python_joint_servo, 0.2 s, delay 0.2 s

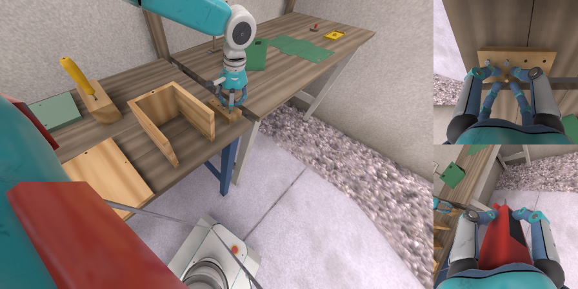R joints -18 56 -12 125 -132 30 -11, 378 -329 1023, 72 41 -56, -39 -43 -81, 34, tips 0 -24 122, 22 0 122, 0 23 122, -25 0 122. L joints 54 36 -74 70 69 -68 -14, 495 235 895, 1 0 -100, -51 86 0, 26, tips 0 20 123, 20 0 123, 0 -20 123, -20 0 123. Torso joints 643. Base. Head 35 55. Camera 135 41 1226, 47 33 -82, 57 -82 0
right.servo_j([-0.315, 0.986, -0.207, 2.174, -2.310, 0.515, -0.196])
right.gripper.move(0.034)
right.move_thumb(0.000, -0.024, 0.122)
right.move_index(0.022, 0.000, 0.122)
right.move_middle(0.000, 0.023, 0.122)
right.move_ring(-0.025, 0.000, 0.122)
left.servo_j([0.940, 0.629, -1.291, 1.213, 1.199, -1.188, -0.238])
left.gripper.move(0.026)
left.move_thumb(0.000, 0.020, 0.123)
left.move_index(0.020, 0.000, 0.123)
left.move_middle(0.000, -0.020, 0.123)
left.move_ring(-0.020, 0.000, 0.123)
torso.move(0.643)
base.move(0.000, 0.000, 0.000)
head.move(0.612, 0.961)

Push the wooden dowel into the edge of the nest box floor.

right.servo_j([-0.316, 0.987, -0.206, 2.177, -2.310, 0.517, -0.194])
right.gripper.move(0.019)
right.move_thumb(0.000, 0.014, 0.090)
right.move_index(-0.025, 0.000, 0.073)
right.move_middle(0.000, -0.025, 0.073)
right.move_ring(0.025, 0.000, 0.072)
left.servo_j([0.940, 0.631, -1.290, 1.213, 1.201, -1.188, -0.241])
left.gripper.move(0.017)
left.move_thumb(0.000, 0.015, 0.123)
left.move_index(0.016, 0.000, 0.123)
left.move_middle(0.000, -0.015, 0.123)
left.move_ring(-0.016, 0.000, 0.123)
